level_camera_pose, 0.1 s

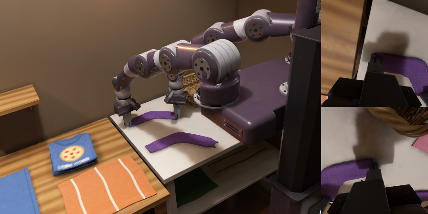R 3 791 1215, -1 100 1, 95 1 -32, 3. L -238 790 1181, -3 100 5, 82 0 57, 3. Base. Camera 806, -5 52 85, 99 10 0
R501698554499600501595501468003 L440697545497600505582500557003 B500500500

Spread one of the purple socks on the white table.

R501693552499600501595501468001 L441693544497600505582500557000
